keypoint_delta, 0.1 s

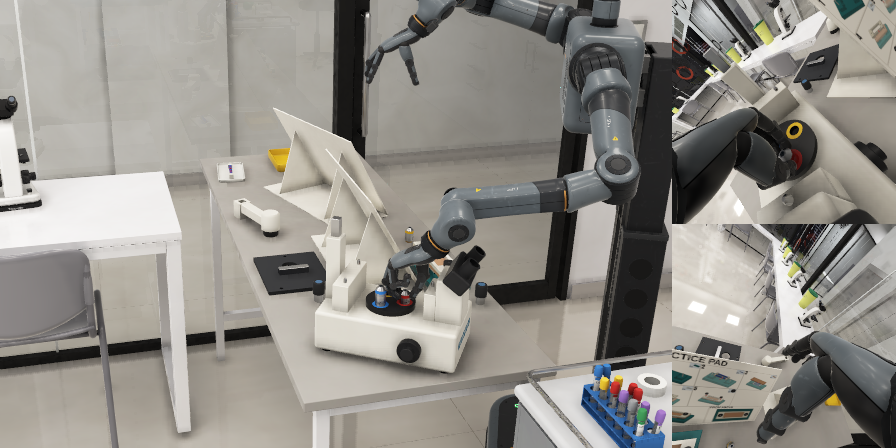R 155 565 2285, 0 100 0, -98 0 19, 96, tips 17 -13 122, 29 106 123, 6 107 125, -18 107 121. L 172 922 1785, 0 100 1, 94 1 -35, 15, tips 19 -34 122, 25 -67 124, 6 -64 123, -13 -41 62. Base. Camera 1059, 1 39 92, 100 -2 0

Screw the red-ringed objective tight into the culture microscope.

R498501503501500499501501499t500500500 L498500502484500498520501502t499482493i499516495m500508497r500500498 B500500500
